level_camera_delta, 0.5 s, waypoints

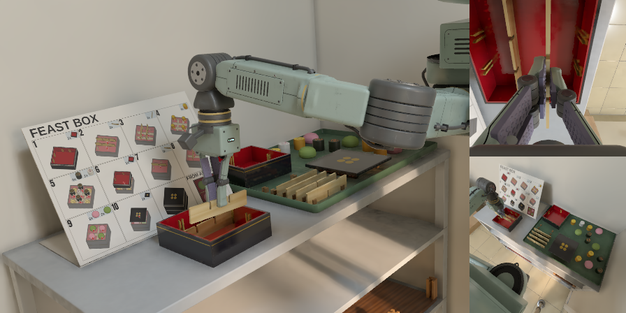R -67 357 964, -5 100 -6, 71 0 -70, 3. Base. Camera 458, -3 28 96, 100 10 0

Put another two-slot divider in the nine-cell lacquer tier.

R501513502500500500497
